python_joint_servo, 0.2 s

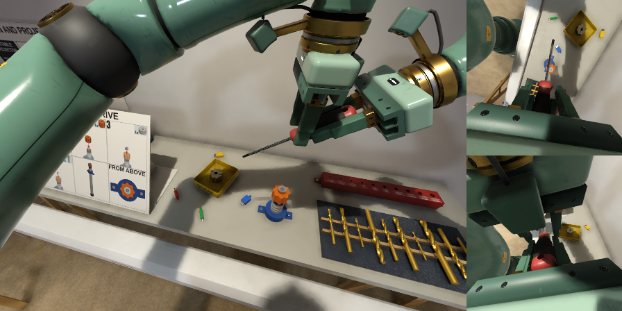R joints 78 50 -45 116 -88 85 129, 414 -96 348, 0 82 -57, 100 1 1, 32. L joints 114 -3 -75 77 -130 139 121, 412 -68 346, 1 2 -100, 100 0 1, 46. Torso joints 344. Base. Camera 147 11 525, 72 9 -69, 12 -99 0
right.servo_j([1.355, 0.878, -0.789, 2.028, -1.541, 1.483, 2.257])
right.gripper.move(0.032)
left.servo_j([1.984, -0.057, -1.302, 1.342, -2.269, 2.429, 2.114])
left.gripper.move(0.046)
torso.move(0.344)
base.move(0.000, 0.000, 0.000)

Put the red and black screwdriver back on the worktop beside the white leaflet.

right.servo_j([1.355, 0.877, -0.789, 2.027, -1.541, 1.483, 2.258])
right.gripper.move(0.000)
left.servo_j([1.961, -0.052, -1.300, 1.363, -2.277, 2.414, 2.133])
